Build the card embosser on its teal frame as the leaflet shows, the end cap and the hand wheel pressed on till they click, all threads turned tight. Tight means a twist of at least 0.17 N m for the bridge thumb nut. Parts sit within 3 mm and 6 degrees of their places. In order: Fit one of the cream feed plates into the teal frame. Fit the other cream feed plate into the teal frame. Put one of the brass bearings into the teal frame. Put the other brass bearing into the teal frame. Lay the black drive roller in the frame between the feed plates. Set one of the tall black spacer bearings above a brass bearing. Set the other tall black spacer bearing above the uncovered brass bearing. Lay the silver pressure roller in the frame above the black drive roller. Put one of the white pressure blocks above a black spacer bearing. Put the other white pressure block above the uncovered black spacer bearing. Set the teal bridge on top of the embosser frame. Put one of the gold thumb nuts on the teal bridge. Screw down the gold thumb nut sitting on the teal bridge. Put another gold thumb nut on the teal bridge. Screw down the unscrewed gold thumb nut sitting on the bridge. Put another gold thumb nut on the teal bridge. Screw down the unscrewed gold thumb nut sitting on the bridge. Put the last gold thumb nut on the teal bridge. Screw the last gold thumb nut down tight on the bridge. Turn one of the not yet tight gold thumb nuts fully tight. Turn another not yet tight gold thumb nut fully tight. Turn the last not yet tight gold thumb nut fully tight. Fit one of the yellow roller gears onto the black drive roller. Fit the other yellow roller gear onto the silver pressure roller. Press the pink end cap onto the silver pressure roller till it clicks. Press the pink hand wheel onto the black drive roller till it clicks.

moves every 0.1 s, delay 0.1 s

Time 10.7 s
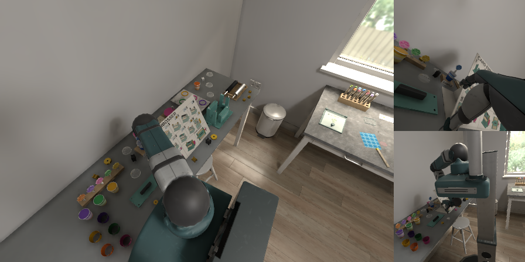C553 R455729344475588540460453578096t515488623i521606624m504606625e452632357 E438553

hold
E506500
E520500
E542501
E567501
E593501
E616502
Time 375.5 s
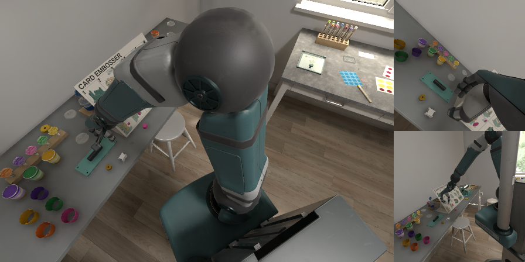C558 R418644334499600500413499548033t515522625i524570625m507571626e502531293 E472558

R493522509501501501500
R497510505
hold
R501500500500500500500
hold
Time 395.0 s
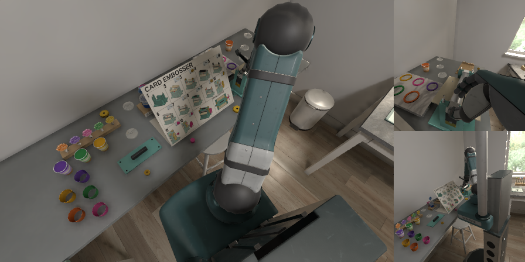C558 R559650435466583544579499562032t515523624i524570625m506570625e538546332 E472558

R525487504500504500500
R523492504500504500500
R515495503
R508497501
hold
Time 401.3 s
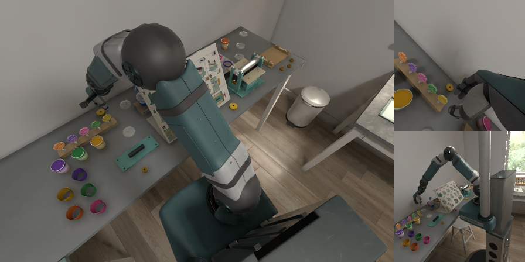C558 R402648374498600497425501567025t515527624i523567626m506567626e482545315 E472558

R502499500 B441502469
B438502467
B439502468
B443502472
B451501475
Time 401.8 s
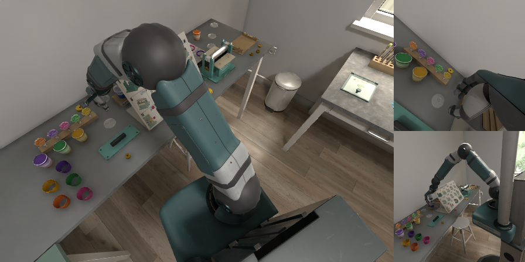C558 R402647375498600497426500567025t515527624i523567626m506567626e481545316 E472558

B462501482
R499501501 B476501488
R499501501 B490500495
hold
hold
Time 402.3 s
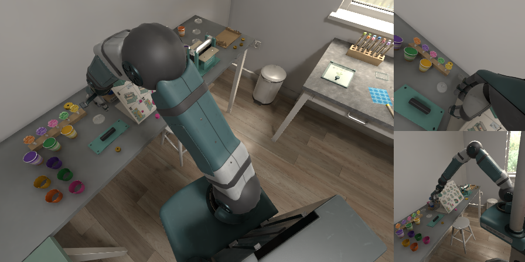C558 R401647375498600497425500567025t515527624i523567626m506567626e483545314 E472558

hold
hold
R500500500
hold
hold
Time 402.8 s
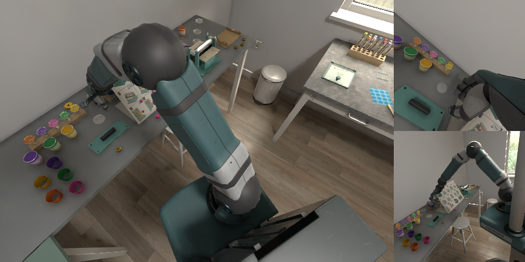C558 R402647375498600497425500567025t515527624i523567626m506567626e483545314 E472558

hold
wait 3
R493509489500498500500
R486519479500495500500
R484531475500494500500
R486539477500495500500
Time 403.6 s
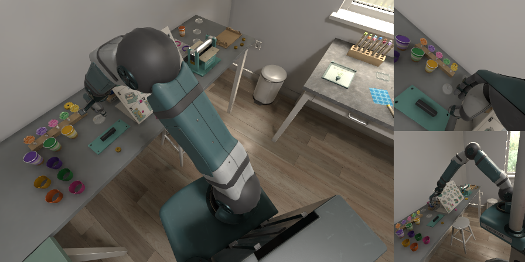C558 R397655368498600497422501562025t515527624i523567626m506567626e479548314 E472558

R491545485500497501500
R495547492
R498539497
R499527499
R500514499
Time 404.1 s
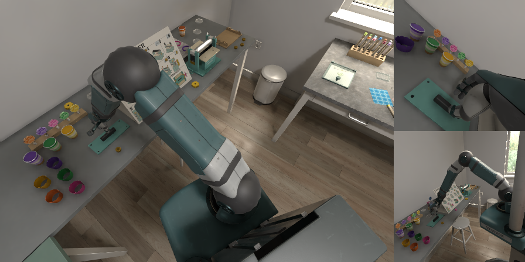C558 R395675364498600497420500560025t515527624i523567626m506567626e471556317 E472558

hold
hold
hold
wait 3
R500508500
R500516500
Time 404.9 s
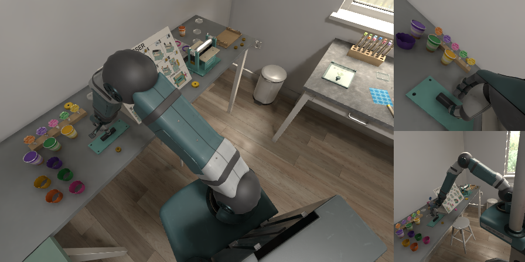C558 R394678364498600497420500560025t515527624i523567626m506567626e468559318 E472558

R500518501
R500515501
R501508500
hold
hold
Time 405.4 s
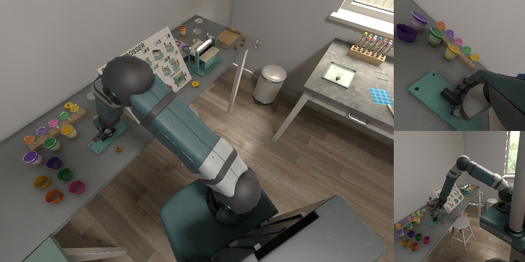C558 R394684364498600497420500560025t515527624i523567626m506567626e466563320 E472558

R500500500
Rt500506500i500494500m500494500
hold
Ri500494500m500494500
Rt500505500i500494500m500494500
Rt500504500i500494500m500494500
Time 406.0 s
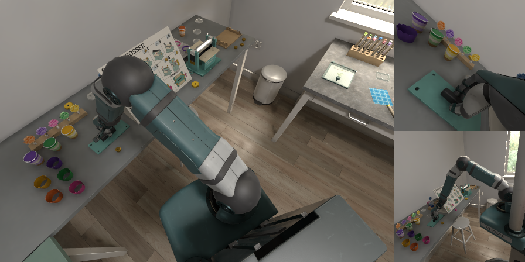C558 R394684364498600497420500560013t515532624i523561626m506561626e466563320 E472558

Rt500502500i500498499m500499499
Rt501511496i499494497m499494497
Rt502524490i498489495m499489494
Rt504531485i497484493m499485492
hold
Ri497484493m499485492
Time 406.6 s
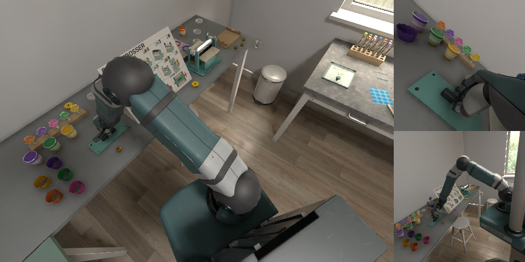C558 R394684364498600497420500560008t515535624i524558625m507558625e466563320 E472558

Ri497484494
hold
R500498500
R500491500
R500483500
R501476500
R501473500
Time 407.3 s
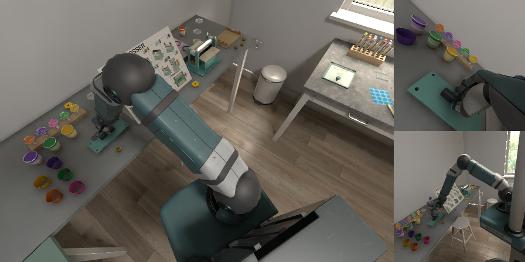C558 R395679363498600497420500560007t516535624i524558626m507558625e469559318 E472558

R500477500
R500485500
R500492500
hold
hold
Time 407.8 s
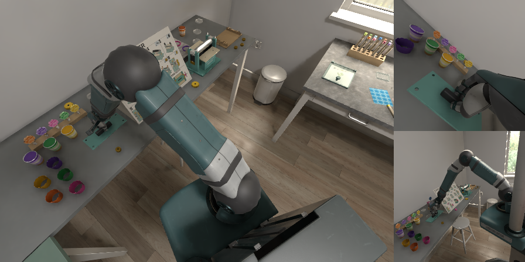C558 R395672364498600497420500560007t516535624i524558626m507558625e471555316 E472558

hold
E506500
E524500
E551500
E583500
E613500
E637500
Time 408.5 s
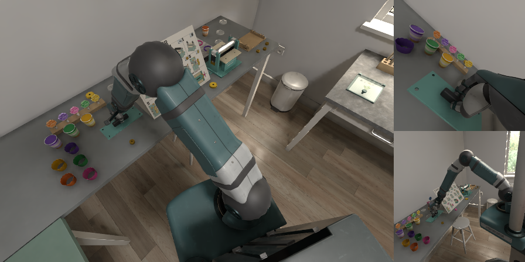C558 R418672379497600498432500573007t516535624i524558626m507558625e486555320 E482558

E654500
E664500
E665500
E658500
E642500
